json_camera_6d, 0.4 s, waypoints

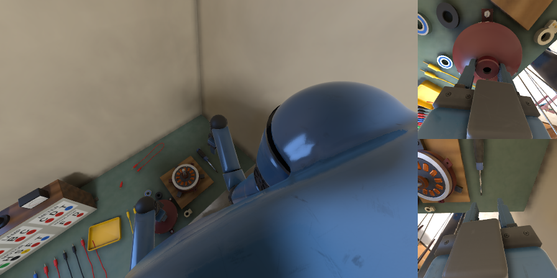R 42 55 877, 0 57 83, 65 -63 43, 44. L -254 395 815, 0 56 83, 86 42 -29, 51. Base. Camera 951, 0 -56 -83
{"right": {"position": [0.042, 0.055, 0.877], "rotation": [-0.761, -0.536, 0.365, 0.649, -0.627, 0.431], "gripper": 0.044}, "left": {"position": [-0.254, 0.395, 0.815], "rotation": [0.506, -0.712, 0.487, 0.862, 0.418, -0.285], "gripper": 0.051}, "base": [0.000, 0.000, 0.000]}

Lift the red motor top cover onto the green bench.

{"right": {"position": [0.042, 0.055, 0.877], "rotation": [-0.761, -0.536, 0.365, 0.649, -0.627, 0.432], "gripper": 0.044}, "left": {"position": [-0.254, 0.397, 0.817], "rotation": [0.506, -0.712, 0.486, 0.862, 0.418, -0.285], "gripper": 0.070}, "base": [0.000, 0.000, 0.000]}
